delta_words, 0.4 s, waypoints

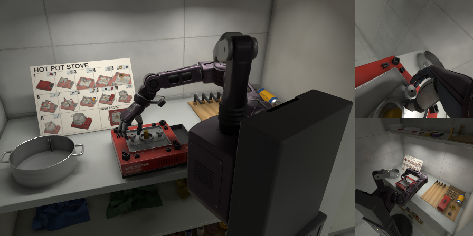R -160 550 903, 0 100 0, -85 0 -53, 35, tips 13 16 104, 20 63 105, 6 63 105, -8 34 55, -18 33 50. Base. Camera 643, 0 47 88, 100 -1 0

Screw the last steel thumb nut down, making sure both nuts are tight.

R near 1 ccw 39 open 1t500500500i499500500m500500500r500500500l500500500 B500500500
